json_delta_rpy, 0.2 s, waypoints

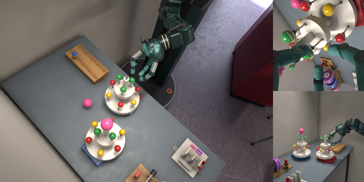R 442 121 207, 65 2 -76, -40 86 -32, 37, tips 0 -26 152, 23 13 152, -23 14 152. Camera 872 328 913, -45 -20 -87, -64 75 15

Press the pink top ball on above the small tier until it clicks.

{"arm": {"position": {"x": 8.8, "y": 0.3, "z": -9.6}, "rotation": {"roll": -0.1, "pitch": -0.1, "yaw": -0.1}, "thumb": {"thumb_x": 0.0, "thumb_y": 0.6, "thumb_z": 0.0}, "index": {"index_x": 0.5, "index_y": 0.4, "index_z": 0.5}, "middle": {"middle_x": 0.1, "middle_y": 0.0, "middle_z": 0.4}}}
